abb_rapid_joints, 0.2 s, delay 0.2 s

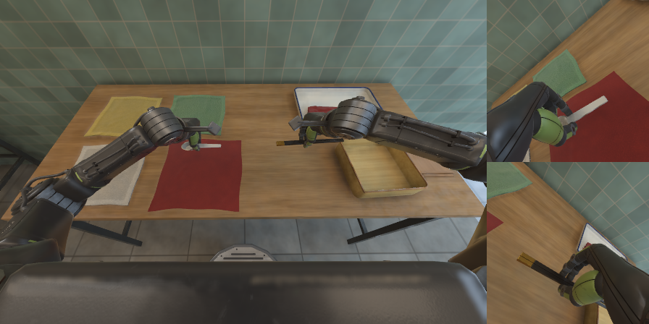R joints 71 58 -79 126 44 -78 69, 457 -199 141, 1 -1 -100, 100 2 1, 10, tips 15 34 125, 24 59 125, 7 60 125, -10 43 56, -22 41 51. L joints 44 40 -51 123 29 -93 59, 460 150 119, 1 -1 -100, -100 0 -1, 3, tips 15 -34 123, 16 -60 125, 7 -45 63, -10 -43 56, -22 -42 51. Torso joints 450. Base. Head 0 57. Camera 93 0 585, 54 0 -84, 0 -100 0
T_ROB_R: MoveAbsJ [70.7,57.5,-78.5,126.1,43.8,-78.0,69.3], vmax, fine, tool0;
T_ROB_R: g_MoveTo 10.2;
T_ROB_R: Set_thumb [14.5,34.2,124.6];
T_ROB_R: Set_index [23.7,58.9,125.2];
T_ROB_R: Set_middle [6.6,60.0,124.8];
T_ROB_R: Set_ring [-9.9,43.0,55.9];
T_ROB_R: Set_little [-21.7,41.5,51.0];
T_ROB_L: MoveAbsJ [43.5,40.0,-50.6,123.5,29.4,-93.2,58.6], vmax, fine, tool0;
T_ROB_L: g_MoveTo 3.1;
T_ROB_L: Set_thumb [14.9,-34.3,123.4];
T_ROB_L: Set_index [15.7,-59.9,124.6];
T_ROB_L: Set_middle [6.5,-44.7,63.0];
T_ROB_L: Set_ring [-10.5,-43.1,55.6];
T_ROB_L: Set_little [-22.1,-42.2,50.6];
Set_torso [450.0];
Set_base [0.0,0.0,0.0];
Set_head [-0.1,57.2];

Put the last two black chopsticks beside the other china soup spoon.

T_ROB_R: g_MoveTo 0.0;
T_ROB_R: Set_thumb [16.8,49.2,119.6];
T_ROB_R: Set_index [22.9,51.1,122.7];
T_ROB_R: Set_middle [6.0,52.8,121.3];
T_ROB_R: Set_ring [-10.1,43.3,55.7];
T_ROB_R: Set_little [-21.1,40.6,51.4];
T_ROB_L: g_MoveTo 0.0;
T_ROB_L: Set_thumb [16.0,-45.5,120.0];
T_ROB_L: Set_index [17.6,-48.2,120.6];
T_ROB_L: Set_middle [6.5,-43.9,63.6];
T_ROB_L: Set_ring [-10.2,-42.6,56.0];
T_ROB_L: Set_little [-21.7,-42.1,50.4];
Set_base [-4.5,16.4,0.1];
